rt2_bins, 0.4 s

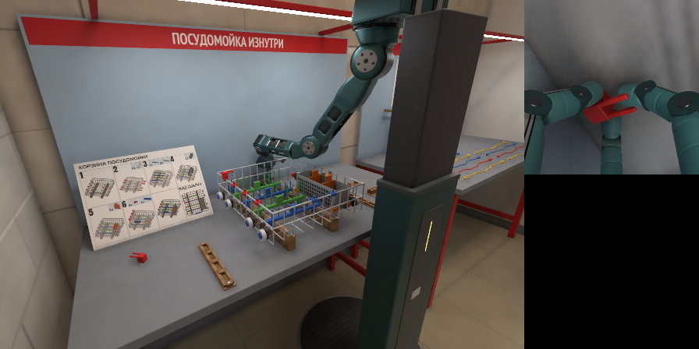R 573 106 18, 12 2 -99, -62 78 -6, 17, tips 0 -18 152, 12 7 150, -16 9 152. Base. Camera -480 731 505, 81 -47 -34, -51 -86 -4

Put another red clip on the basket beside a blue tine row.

0 128 128 139 128 128 128 252 128 129 127 131 130 130 128 128 128 128 128 128
